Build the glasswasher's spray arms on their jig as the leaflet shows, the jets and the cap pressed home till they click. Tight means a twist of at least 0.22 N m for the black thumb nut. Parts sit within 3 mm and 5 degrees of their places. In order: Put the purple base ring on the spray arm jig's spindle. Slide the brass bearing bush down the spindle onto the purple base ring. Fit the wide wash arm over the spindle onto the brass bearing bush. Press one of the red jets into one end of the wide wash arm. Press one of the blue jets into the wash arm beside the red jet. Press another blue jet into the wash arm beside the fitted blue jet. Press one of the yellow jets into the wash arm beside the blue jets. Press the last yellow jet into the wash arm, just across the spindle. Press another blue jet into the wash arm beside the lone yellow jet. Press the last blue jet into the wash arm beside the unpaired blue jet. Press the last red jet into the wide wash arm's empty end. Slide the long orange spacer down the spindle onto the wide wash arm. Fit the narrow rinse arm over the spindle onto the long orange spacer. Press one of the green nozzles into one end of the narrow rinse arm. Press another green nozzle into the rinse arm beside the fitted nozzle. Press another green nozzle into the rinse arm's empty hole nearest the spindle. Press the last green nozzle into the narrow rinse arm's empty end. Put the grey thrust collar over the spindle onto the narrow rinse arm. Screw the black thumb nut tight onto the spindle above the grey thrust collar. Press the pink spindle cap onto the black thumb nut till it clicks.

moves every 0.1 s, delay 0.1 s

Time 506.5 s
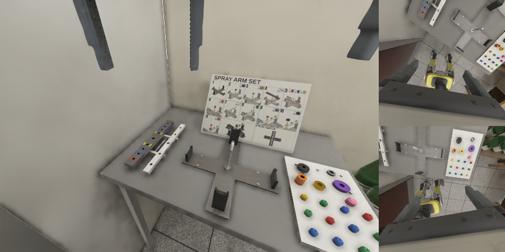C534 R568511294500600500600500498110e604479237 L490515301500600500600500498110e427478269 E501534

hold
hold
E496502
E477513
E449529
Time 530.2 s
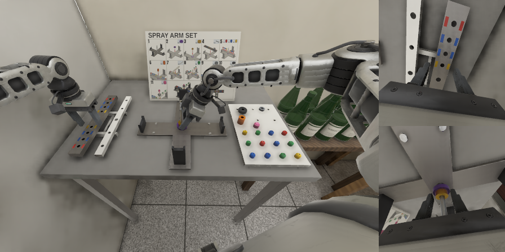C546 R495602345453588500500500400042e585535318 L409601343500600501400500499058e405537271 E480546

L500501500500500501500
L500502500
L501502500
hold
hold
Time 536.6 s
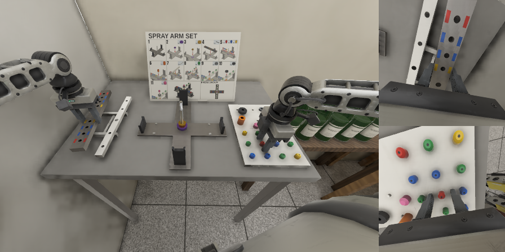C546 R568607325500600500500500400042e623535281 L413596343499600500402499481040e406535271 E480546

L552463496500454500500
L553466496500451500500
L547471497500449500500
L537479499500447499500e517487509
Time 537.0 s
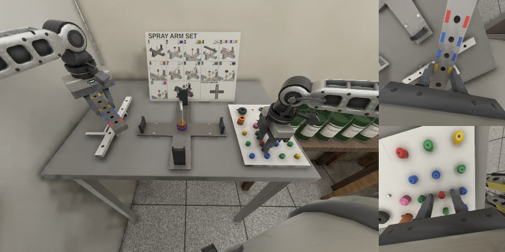C546 R568607325500600500500500400042e623535281 L437579341499600500442499419040e412525274 E480546

L529486501500446499500e515488506
L524489502500446500500
L524490502500446501500
L524491501500446500500
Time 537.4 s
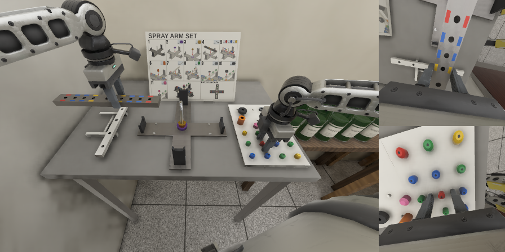C546 R568607325500600500500500400042e623535281 L448573341500600499508499400040e417521277 E480546

L523492501500446500500e515493505
L523493502500446500500e517493506
L524494503500446501500e519492505
L524495502500446501500
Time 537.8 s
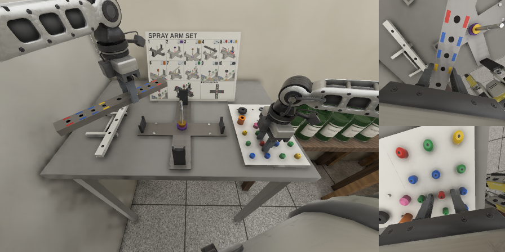C546 R568607325500600500500500400042e623535281 L458570342500600499578499437040e424519279 E480546

L523495502500446500500
L522496502500446500500
L523497502500446500500e519495504
L524498502500446500500e520495503
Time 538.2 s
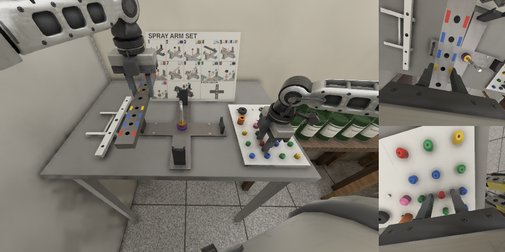C546 R568607325500600500500500400042e623535281 L468568343500600499599500513040e432518282 E480546

L525498503500446500500e522497503
L526499503500446500500e523498502
L525500503500447500500e524500503
L522501503500449500500e522501501
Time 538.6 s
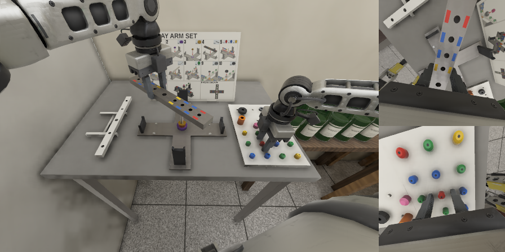C546 R568607325500600500500500400042e623535281 L479568345500600500559500581040e441516283 E480546

L517504502500460499500e515502501
L511508501500477499500e508504501
L506510500500490500500e504505501
Le502502500
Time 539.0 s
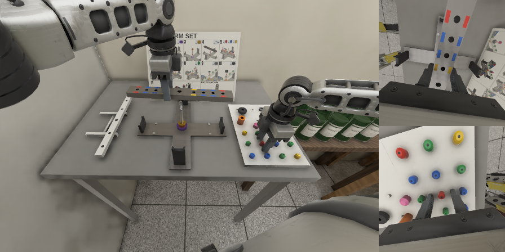C546 R568607325500600500500500400042e623535281 L487571346501600500503500600040e449518284 E480546

L501500500500499499500
hold
hold
hold
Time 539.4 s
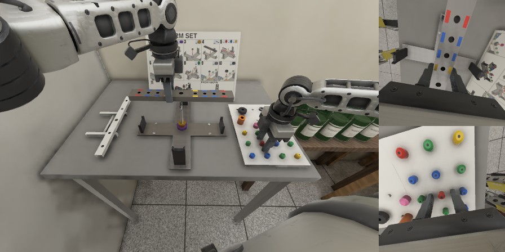C546 R568607325500600500500500400042e623535281 L487571346501600500501500600040e449518284 E480546

L499505499500499500500
L497512499
L498516499500499500500
L500517500
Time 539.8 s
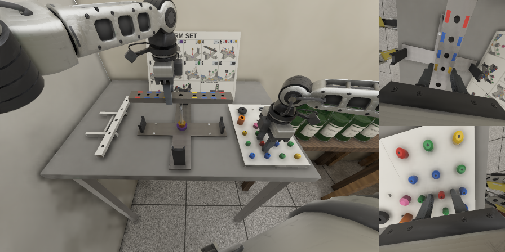C546 R568607325500600500500500400042e623535281 L487574345501600500500500600040e448519284 E480546

L500518500
L500519500
L500512500
hold
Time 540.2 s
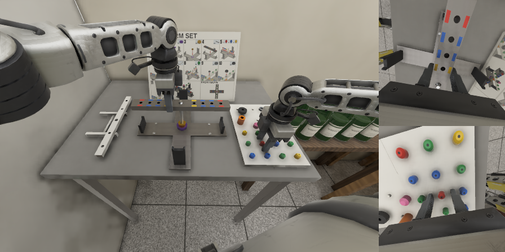C546 R568607325500600500500500400042e623535281 L487583345500600500500500600040e447523285 E480546

hold
hold
hold
L500501500
L500502499500500499500
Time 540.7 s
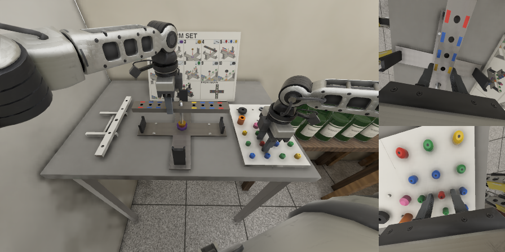C546 R568607325500600500500500400042e623535281 L487583345500600500500500600040e447523285 E480546

L500503499
L500503500
hold
hold
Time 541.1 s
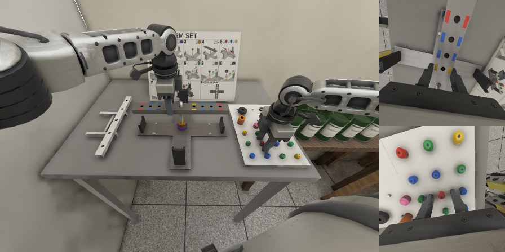C546 R568607325500600500500500400042e623535281 L487585345501600500500500600040e446524285 E480546

hold
L500510500
L500521500
L500529500e501513501
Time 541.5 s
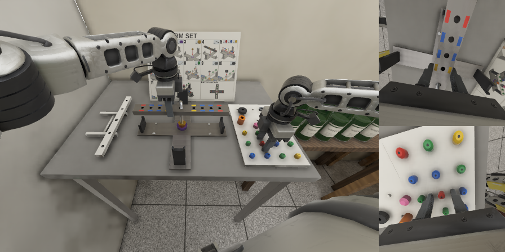C546 R568607325500600500500500400042e623535281 L487588345501600500500500600040e446525285 E480546

L500530500e502512501
L501525499
L501517500
L500508500
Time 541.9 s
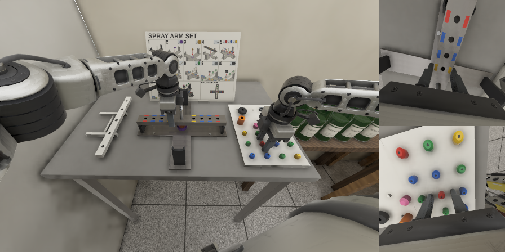C546 R568607325500600500500500400042e623535281 L487600345501600500500500600040e447531286 E480546

hold
hold
R500500500500500500460 L500503499500500500512
R500500500500500500460
R500500500500500500470
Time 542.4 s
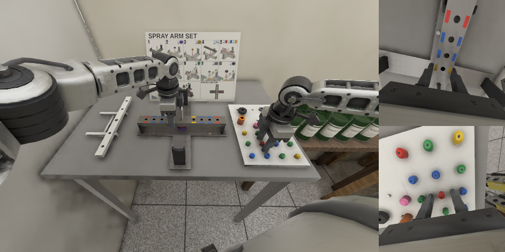C546 R568607325500600500500500400017e623535281 L487601345501600501500499600052e447532286 E480546

hold
R500498500 L500498500
R500490500 L499489500
R498480500 L496481500500501500500
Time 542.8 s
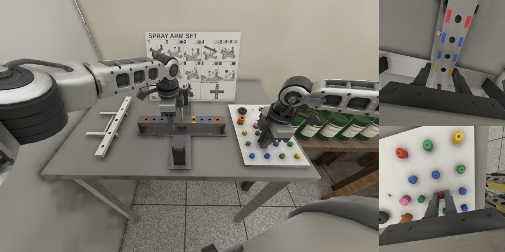C546 R568607324500600500500500400015e623535281 L487601345501600501500499600052e447532286 E480546

R488470501 L481478500500510500500
R473466502 L464480499500521500500
R454475503 L450482499500530500500
R441489503e468487551 L443483498500534500500e458489490
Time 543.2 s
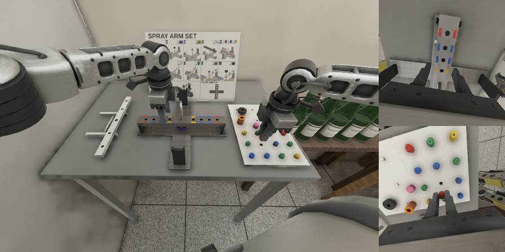C546 R562595325500600500500500400015e621533284 L479593345501600501515499599052e439528285 E480546

R435497503 L440484498499535500500e460491487
R434498504 L439485498499535500500e464492486
R434498503 L440485498500535500500
R434497503 L441484498500536500500
